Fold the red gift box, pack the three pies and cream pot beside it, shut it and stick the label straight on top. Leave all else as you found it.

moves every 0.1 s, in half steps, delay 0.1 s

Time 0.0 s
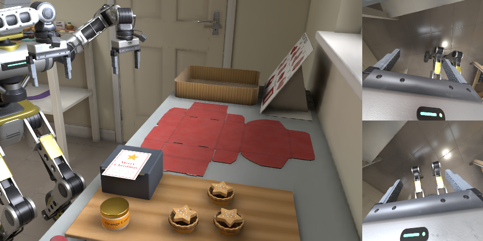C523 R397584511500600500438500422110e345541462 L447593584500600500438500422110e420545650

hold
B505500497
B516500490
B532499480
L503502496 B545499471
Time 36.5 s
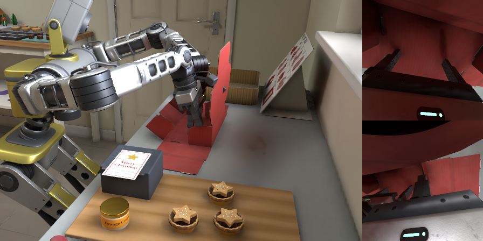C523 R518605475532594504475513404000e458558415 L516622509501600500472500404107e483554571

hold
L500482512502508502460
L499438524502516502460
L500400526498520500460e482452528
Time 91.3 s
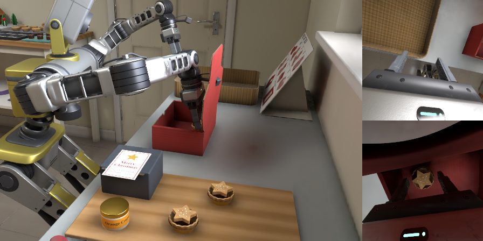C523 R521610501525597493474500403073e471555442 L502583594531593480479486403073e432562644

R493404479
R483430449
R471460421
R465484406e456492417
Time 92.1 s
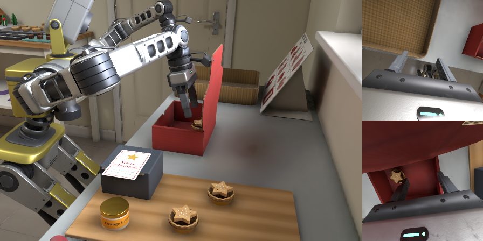C523 R510594469525597493474500403073e454551415 L502583594531593480479486403073e432562644

R464500402
R464500400
R468500400e431522445
R486500401e440520457
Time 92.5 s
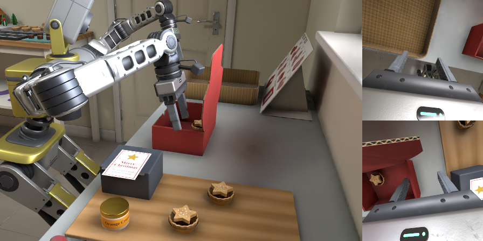C523 R502594448525597494474500403073e440557401 L502583594531593480479486403073e432562644

R509500400e458520472
R536500406e482514487
R555500413
R566502419
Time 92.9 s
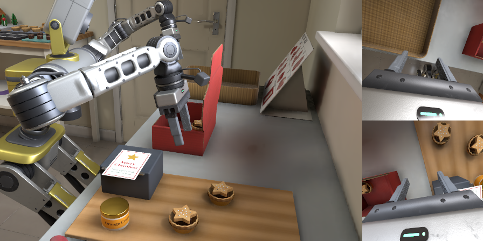C523 R509593428524597494474500403073e435560397 L502583594531593480479486403073e432562643

R568502421
R570504421
R568514425
R553544443
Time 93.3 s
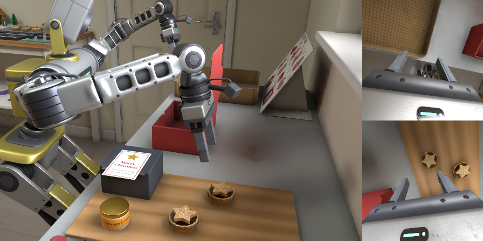C523 R523595411524597494474500403073e441560401 L502582594531593480479486403073e432562643

R533568464
R517552482
R507520495
hold
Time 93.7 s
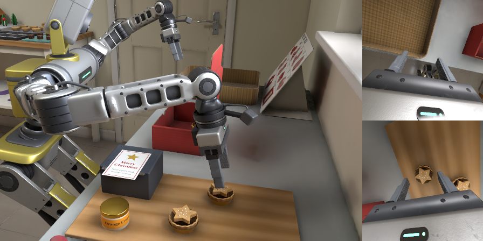C523 R527605406524597493474500403073e443564401 L502582594531593480479486403073e432562643

hold
R500524500500500500492
R500548500
R500558500
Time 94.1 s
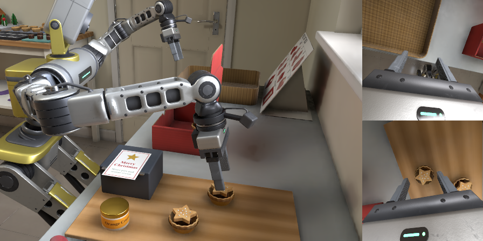C523 R527610406524597493474500403065e443566401 L502583594531593480479486403073e432562643

R500550500
R500536502
R500522500
R500510500
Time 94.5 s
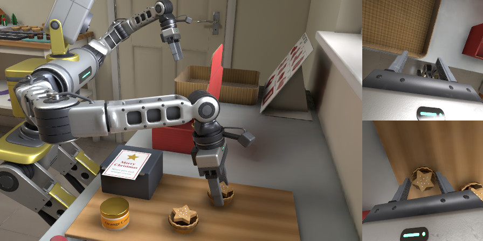C523 R527618406524597493474500403065e443569400 L502583594531593480479486403073e432562643

Re500496500
hold
hold
R500500500500500500497
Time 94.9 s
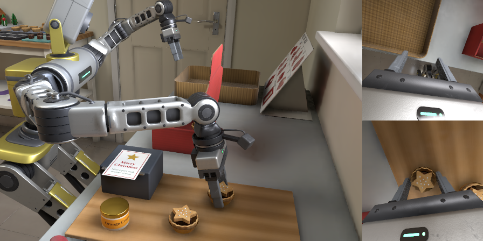C523 R527618406525597493474500403065e443569400 L502583594531593480479486403073e432562644

R500500500500500500496
R500500500500500500497
hold
R500500500500500500497
